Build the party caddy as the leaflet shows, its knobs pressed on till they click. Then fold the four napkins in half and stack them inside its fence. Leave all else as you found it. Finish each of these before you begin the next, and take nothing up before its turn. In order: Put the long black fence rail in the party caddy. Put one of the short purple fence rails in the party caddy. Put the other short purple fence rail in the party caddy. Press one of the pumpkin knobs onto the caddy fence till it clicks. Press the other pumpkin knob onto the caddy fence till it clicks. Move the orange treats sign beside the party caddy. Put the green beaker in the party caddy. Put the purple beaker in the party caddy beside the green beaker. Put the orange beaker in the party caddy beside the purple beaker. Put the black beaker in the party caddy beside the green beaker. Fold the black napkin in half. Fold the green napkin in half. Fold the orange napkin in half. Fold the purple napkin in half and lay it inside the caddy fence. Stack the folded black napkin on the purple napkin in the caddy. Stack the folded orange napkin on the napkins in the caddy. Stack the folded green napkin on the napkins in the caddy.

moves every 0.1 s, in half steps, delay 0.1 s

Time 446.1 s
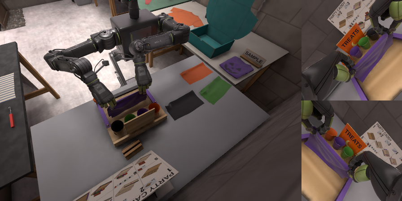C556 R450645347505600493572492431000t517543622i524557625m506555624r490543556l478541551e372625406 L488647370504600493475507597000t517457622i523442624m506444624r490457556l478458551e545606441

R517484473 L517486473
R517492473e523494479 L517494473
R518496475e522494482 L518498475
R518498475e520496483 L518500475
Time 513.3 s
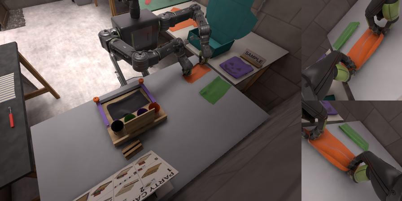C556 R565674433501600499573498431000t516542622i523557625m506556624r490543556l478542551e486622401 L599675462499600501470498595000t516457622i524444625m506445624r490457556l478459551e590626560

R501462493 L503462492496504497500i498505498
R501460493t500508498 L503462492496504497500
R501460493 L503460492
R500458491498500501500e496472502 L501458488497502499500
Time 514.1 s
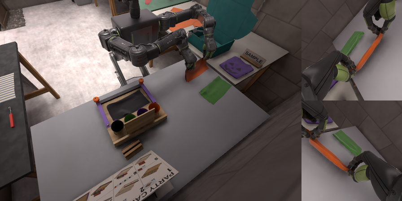C556 R565657429501600497573497432000t516543622i523557625m506557624r490543556l478542551e484613401 L600658457502600497473504596000t516457622i523444625m506445624r490457556l478459551e593625556

R488446477496500497500e478452498 L489446474497500499500
R488448477t500508497e478456498 L489448474497500499500
R489450479e479452502 L490448476
R489452479497500499500e481460503 L492450475499500498500
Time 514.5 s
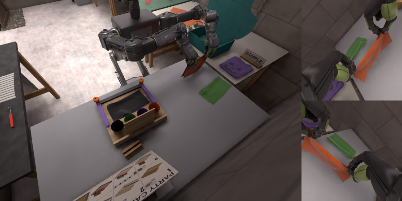C556 R563646424503600495573495432000t516542622i523557625m506557624r490543556l478542551e479603400 L599647451502600495474505596000t516457622i523444625m506445624r490457556l478459551e597624549

R490456480e484476499 L492456477
R492466484 L492466484497500499500
R493478490 L494478489
R496488497 L495488496499500498500
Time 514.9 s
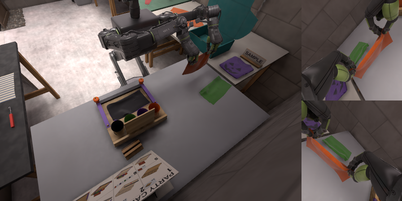C556 R562637420503600494574494433000t516542622i523557625m506557624r490543556l478542551e476596399 L598639446503600495474506596000t516457622i523444625m506445624r490457556l478459551e599621542

hold
hold
L498498501
hold
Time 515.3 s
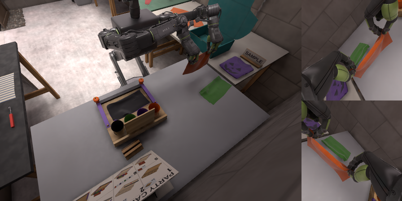C556 R561636420503600494574494433000t516542622i523557625m506557624r490543556l478542551e475596399 L597637445504600494474507596000t516457622i523444625m506445624r490457556l478459551e600621541

hold
hold
hold
hold
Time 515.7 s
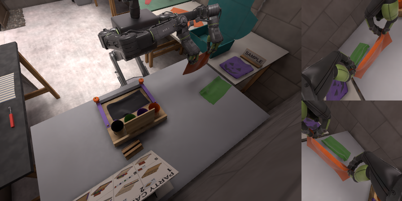C556 R561636420503600494574494433000t516542622i523557625m506557624r490543556l478542551e475596399 L597637445504600494474507596000t516457622i523444625m506445624r490457556l478459551e600621541

hold
hold
hold
hold
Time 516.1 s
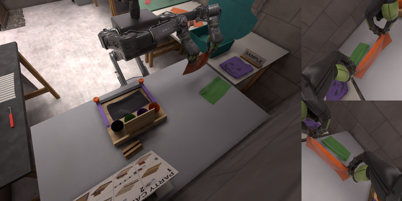C556 R561636420503600494574494433000t516542622i523557625m506557624r490543556l478542551e475596399 L597637445504600494474507596000t516457622i523444625m506445624r490457556l478459551e600621541

R490496494 L491496496
R482494487 L482494487
R470492477 L471492474
R461490468 L462488466
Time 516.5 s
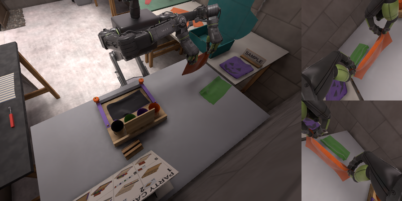C556 R559635418503600494574494433000t516542622i523557625m506557624r490543556l478542551e474596398 L595637443504600494474507596000t516457622i523444625m506445624r490457556l478459551e600621539

R455488460 L456486460
R451486458 L453486457e508480451
R449486459e447496476 L450488456
R447488458e442498476 L448488457
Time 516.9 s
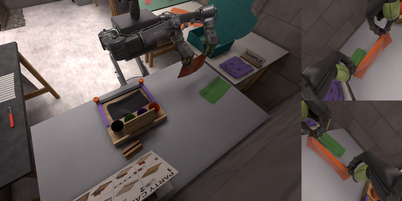C556 R550633409503600494574494433000t516542622i523557625m506557624r490543556l478542551e464596392 L586635434504600494474507596000t516457622i523444625m506445624r490457556l478459551e602618529

R441490456e438504476 L441490456
R436494454e431510475 L436492454
R430494453e424510476 L430494453
R426496453 L427496455500498500500
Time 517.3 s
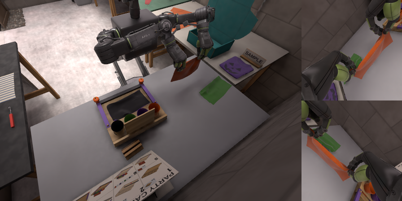C556 R537631399504600494574493433000t516542622i523557625m506557624r490543556l478542551e450597387 L574633425504600494474507596000t516457622i523444625m506445624r490457556l478459551e603613515

R426498453500498500500 L424498454
R426498453 L426498453
R423498452 L426498453
R423498452 L423498452
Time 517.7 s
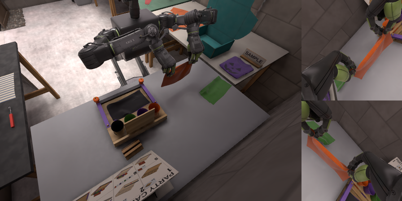C556 R522631389504600494574493433000t516542622i523557625m506557624r490543556l478542551e433601383 L558633414504600494473507596000t516457622i523444625m506445624r490457556l478459551e600608498

R424498454e417518505 L423496452500498500500
R426496453e420516510 L426496453e457474426
R426496453498498501500e423520513 L427498455
R427498455e427522515 L428496456
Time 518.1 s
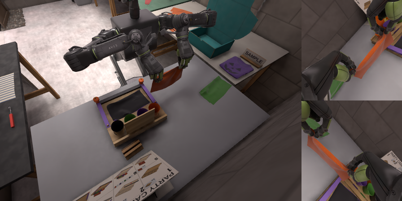C556 R506631378504600494574493434000t516542622i523557625m506557624r490543556l478542551e415605383 L542633403504600495472506596000t516457622i523444625m506445624r490457556l478459551e592604480

R427498455 L430498455
R429498454 L429498454498498501500
R426496453500498500500 L426498453
R426496453 L426496453
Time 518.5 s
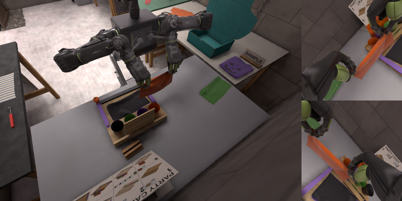C556 R490631368504600494575493435000t516542622i523557625m506557624r490543556l478542551e399610387 L526633393503600495471506596000t516457622i523444625m506445624r490457556l478459551e581600466

R426498453 L427496455
R430498455 L430498457
R432498456 L435498457500498500500e429490458
R438500455 L438500455e427488464
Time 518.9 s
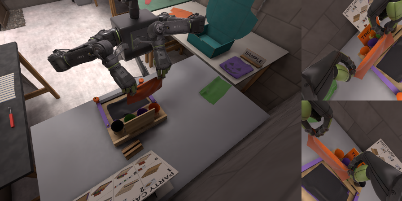C556 R474631357505600494576492435000t516542622i523557625m506557624r490543556l478542551e387615393 L510633382504600495471506595000t516457622i523444625m506445624r490457556l478459551e566599454

R447502455 L447502455e433482474
R459504456 L459504456e442486480
R471506457499498503500 L472506458e450498481
R475508457 L478508457
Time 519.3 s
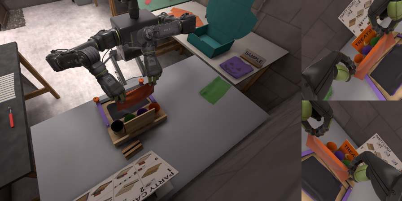C556 R463632347505600494576492435000t516542622i523557625m506557624r490543556l478542551e382618396 L499634372504600495470506595000t516457622i523444625m506445624r490457556l478459551e552595448

R479510459 L482510460
R481510463 L481510463
R488512472 L488512472
R495514482 L495514482
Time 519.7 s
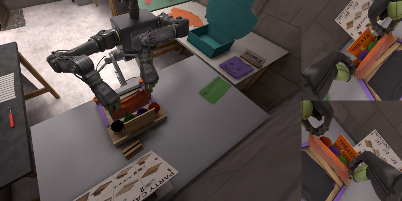C556 R459635337504600494576493436000t516542622i523557625m506557624r490543556l478542551e382619396 L495637363504600495470506595000t516457622i523444625m506445624r490457556l478459551e543598443

R501516488 L502516487
R505516493 L504518491
R505518497 L504520495
R503520501e494498505 L504520500
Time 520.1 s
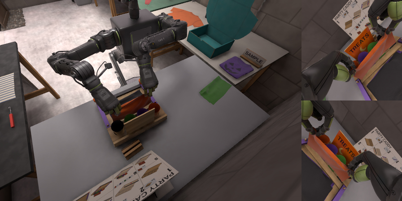C556 R459639335504600494576493436000t516542622i523557625m506557624r490543556l478542551e383620395 L495641360504600495470506595000t516457622i523444625m506445624r490457556l478459551e540601442

R498520505e490500507 L500520504
R496518509 L497520511
R493522513 L494522514
R493524517 L493524517
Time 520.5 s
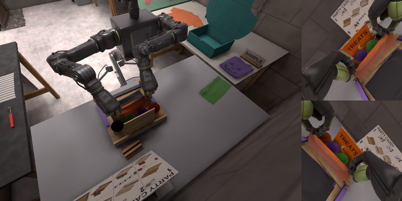C556 R459644335504600494576493436000t516542622i523557625m506557624r490543556l478542551e381621396 L495646361504600495470506595000t516457622i523444625m506445624r490457556l478459551e542603441

R490524521 L492524520
R488522524 L490522523
R487516527 L487518527
R485512528 L485512528
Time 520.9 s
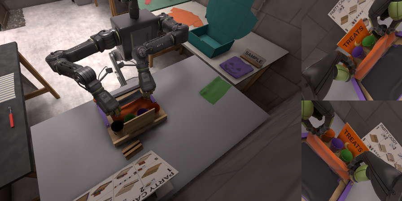C556 R456650339504600493576493436000t516542622i523557625m506557624r490543556l478542551e377623400 L492651365504600495470506595000t516457622i523444625m506445624r490457556l478459551e543605441

R483508529 L485508528499500498500
R485504528499500498500 L485506528
R489502522 L489502522
R494500514 L494500514
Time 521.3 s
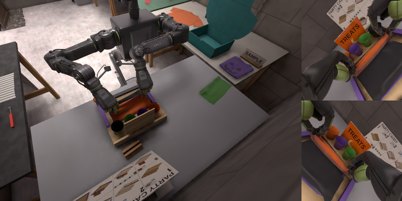C556 R453652345505600493576492436000t516542622i523557625m506557624r490543556l478542551e373624405 L489654370505600494470507595000t516457622i523444625m506445624r490457556l478459551e544605441

R497498508 L497498508
R500498504 L500498504
hold
hold
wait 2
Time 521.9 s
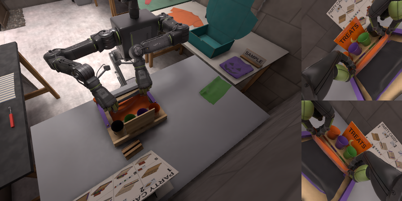C556 R452652346505600493576492436000t516542622i523557625m506557624r490543556l478542551e371624406 L489654371504600494470507595000t516457622i523444625m506445624r490457556l478459551e544605441

R502496504 L502498504
L503498505
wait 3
R500500504 L499500507498500501500
R498502510 L497504511
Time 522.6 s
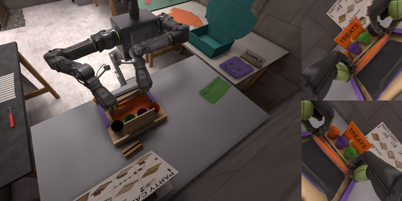C556 R452652346505600493576492436000t516542622i523557625m506557624r490543556l478542551e371624406 L489654371504600494470507595000t516457622i523444625m506445624r490457556l478459551e544605441

R493508517 L494510514497500499500
R490512521499500498500 L490512521
R488516524 L488516524496500497500
R489518526497500499500 L488518524
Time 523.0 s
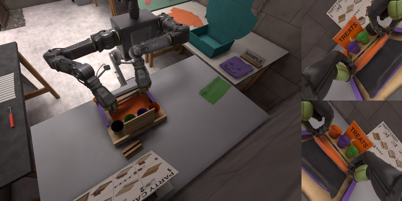C556 R451654348505600493576491436000t516542622i523557625m506557624r490543556l478542551e369625409 L487656374505600493470508595000t516457622i523444625m506445624r490457556l478459551e545606441

R488518524497500499500 L488520524497498499500
R488518524497500499500 L488520524497498499500e495520494
R488518524497500499500 L488520524497500499500e495532491
R488520524 L487518523e494528492
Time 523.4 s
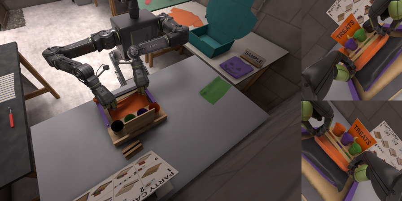C556 R448659353506599491576490436000t516542622i523557625m506557624r490543556l478542551e365625414 L485661379506599490469511595000t516457622i523444625m506445624r490457556l478459551e545608441

R490518523499498498500 L490518521497500499500
R490516521498498496500 L492518520
R491514518 L491516518499500498500
R492514515 L490516516499500498500e490524494
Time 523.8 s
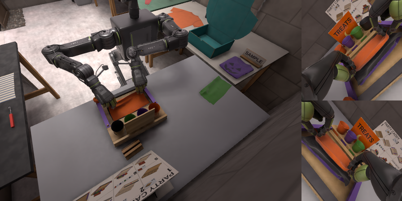C556 R446663358508599490576487436000t516542622i523557625m506557624r490543556l478542551e361626420 L482665383506599489470513594000t516457622i523444625m506445624r490457556l478459551e544613440

R494514514 L494514514e493526495
R495512512 L496512513e495524496
R497508511498500501500 L496508509e494516497
R497504508 L497506506
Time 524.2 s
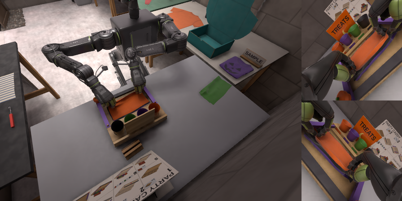C556 R444666360508599489576487436000t516542622i523557625m506557624r490543556l478542551e360626423 L480668386507599488470513594000t516457622i523444625m506445624r490457556l478459551e543617439

hold
hold
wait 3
R503500501 L503498501
hold
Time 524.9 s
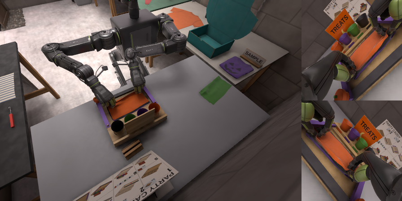C556 R444667361508599489576487436000t516542622i523557625m506557624r490543556l478542551e359626424 L480669386507599488470513594000t516457622i523444625m506445624r490457556l478459551e543618439

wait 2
R501496502t500506497i500495498m500496498r500500501 Lt500494498i500504499m500502499
Rt500499500i500499500m500501500l500499501 L501496502t500502500i500499499m500498500r500500503l500501501
Rt499490501i500505500m500506500r500498505l500499504 Lt499510501i501493500m500492501r501504506l501502505
Rt499487502i500507501m500508501r500497508l501498505 Lt499513502i500491501m500491502r500502505l501502508
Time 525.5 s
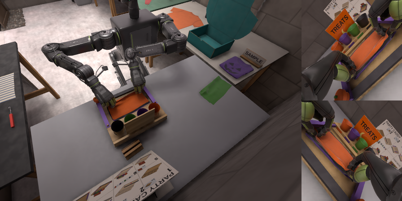C556 R444667361508599489576487436001t516541622i523557625m506557624r490543557l478541552e359626424 L480669386507599488470513594000t516458622i523444624m506444624r490457558l478459552e543618439

R501496502l501499504 Lt499511502
Rr500499505 L501496502t500506501r500500502
R503496501l500500502 Lr500500502
R501494502r500500502 L501496502r500500502l500500501
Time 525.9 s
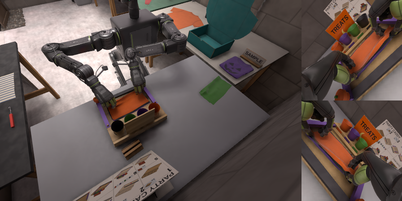C556 R444667361508599489576487436019t515530624i523564626m507564625r490540565l478540556e359626424 L480669386507599488470513594019t515470624i523436626m506436626r490459563l479461559e543618439

R499494503l500500502 L500494504r500500502
R497494508 L497494508r500500502
R496492513 L495494512
R494492514 L492494515r500500501
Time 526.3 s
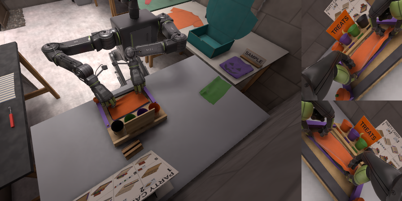C556 R443666362508599489576487436020t515529624i523564626m507564625r490540566l478540558e359626425 L479668387507599488470513594020t515471624i523436626m506436626r490459565l478461560e543618439

R492494515l501499501 L492494515
R492496515 L492496515
R494496514 L494496514
R494496514 L494496514
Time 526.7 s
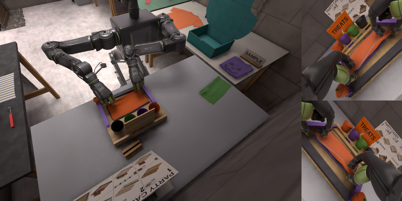C556 R441665365508599489576487436020t515529624i523564626m507564625r490540566l479539559e358626428 L477667390507599488470513594020t515471624i523436626m506436626r490460566l478461560e542617438

R494496514 L494496514
R494496514 L494494514
R497492511 L497492511
R497486506e497506506 L497488508
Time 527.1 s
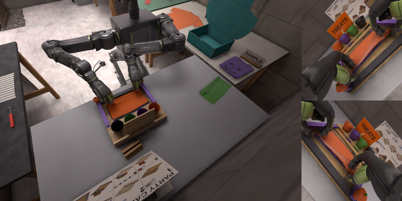C556 R440665368508599489576487436020t515529624i523564626m507565625r490540566l479539559e356626431 L476666393507599488470513594020t515471624i523436626m506436626r490460566l478461560e541617438

R501478502e501506502 L501480502
R504472495e504504491 L503472496
R510464488e508502480 L508464489e498462505
R513464482 L514464484e500452509
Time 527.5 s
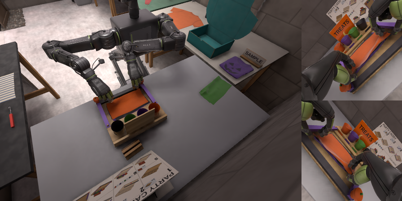C556 R440660367508599489576487436020t515529624i523564626m507565625r490540566l479539559e356627431 L476662393507599488470513594020t515471624i523436626m506436626r490460566l478461560e541615439

R516466478 L516466478e502464508
R516472478500502500500 L516470478
R511480486 L511482486
hold
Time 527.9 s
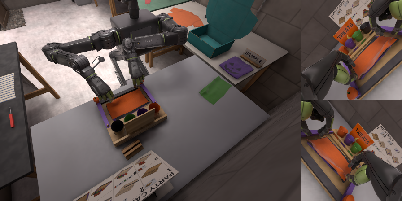C556 R442654363508599489576487436020t515529624i523564626m507565625r490540566l479539559e359627425 L479655388507599488470513594020t515471624i523435626m506436626r490460566l478461560e542608440

L501498502
R501498502
R503498501
R508498498 L505496497
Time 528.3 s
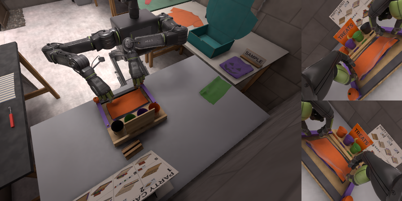C556 R443653363508599489576487436020t515529624i523564626m507565625r490540566l479539559e359626424 L479655388507599488470513594020t515471624i523435626m506436626r490460566l478461560e542607440

R512494494503500501500 L512494494500502500500
R519490485504502503500 L522490486503502501500
R527488482504502503500t500495500i500506500m500506500 L531486482504502503500t500506500i500494500m500494500
R536488483504502503500t500488500i500512500m500512500 L541484483505502504500t500512500i500488500m500488500
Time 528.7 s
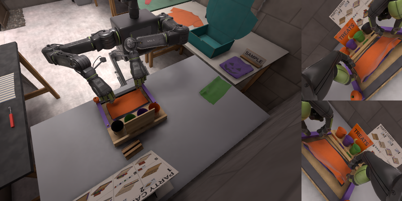C556 R445652360507599490575489435020t515529624i523564626m507565625r490540566l479539559e361626420 L482654386507599490471512595020t515471624i523435626m506436626r490460566l478461560e544607441

R544490489504502503500 L548486489505504504500
R555492498504500503500t500493500 L558490499504502503500
R565494509504500503500 L565494509503500501500
R572496517502498504500 L572498517503498501500
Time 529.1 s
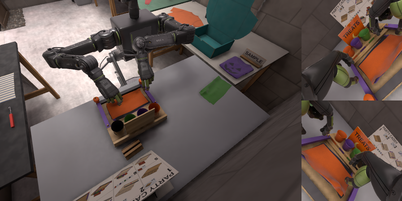C556 R456651359505600494575492434043t515518624i523576626m507576625r490540566l479539559e368624410 L493652384504600493472508596043t515482624i523424626m506424626r490460566l478461560e553608444

R576498521501498502500 L576498521504498503500e565498534
R580498524503498501500 L580498524
R582498527 L584498526501498502500
R585498530500498500500 L584500531503498501500
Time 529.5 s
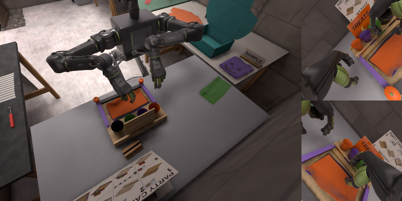C556 R472651363503600496576495435044t515517624i524576626m507576625r490540566l479539559e379623399 L509652388503600494471506595044t515483624i523424626m506424626r490460566l478461560e567608451

R591500532500498500500e570484452 L587500534
R592500533500496500500 L589500537500498500500
R594498534500496500500 L593502540500496500500e565510568
R594500534 L593502540e557506572
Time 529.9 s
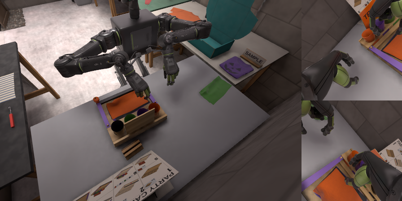C556 R491651369503600496577495437044t515517624i524576626m507576625r490540566l479539559e394620388 L528652395502600495469506595044t515483624i523424626m506424626r490460566l478461560e582611463

R594500534500498500500 L592502538503496501500
R593500535500496500500 L592502538
R594500534 L589500537
R594502533502498499500 L591502536500496500500
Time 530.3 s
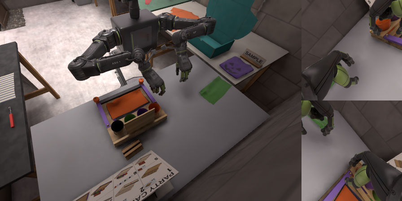C556 R509651376502600496579496438044t515517624i524576626m507576625r490540566l479539559e414618381 L546653402502600496467504594044t515483624i523424626m506424626r490460566l478461560e594614480

R594502530502498499500e598488494 L592502533e530510579
R594504525501498502500 L591504532503496501500
R595504523501498502500 L591504527503494501500
R596506520 L592508525503494501500
